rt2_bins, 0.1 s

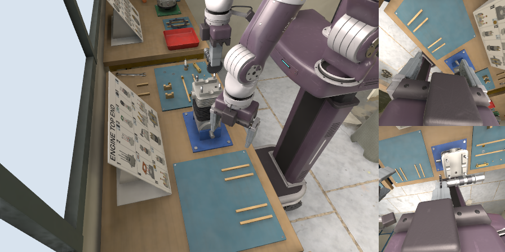R 389 59 377, 0 0 -100, 0 -100 0, 3. L 398 271 282, 0 0 -100, 70 -72 0, 94. Base. Camera 587 657 787, -12 -65 -75, -98 21 -2

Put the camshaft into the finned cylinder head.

0 128 129 113 128 128 128 254 128 128 128 128 128 128 0 128 128 128
